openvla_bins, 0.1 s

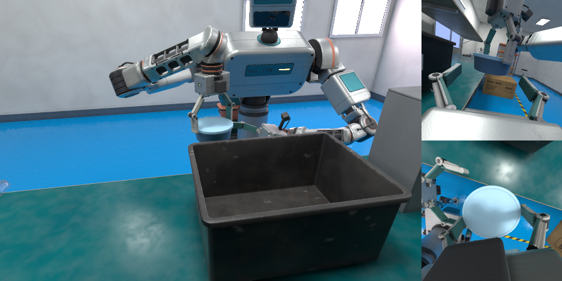R 7 -49 874, 2 90 44, -77 29 -56, 136. L 84 -27 905, -95 -7 -31, -25 -42 87, 144. Camera 487, -1 -90 -44

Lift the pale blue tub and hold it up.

128 128 128 128 128 128 219 120 128 126 128 128 128 255
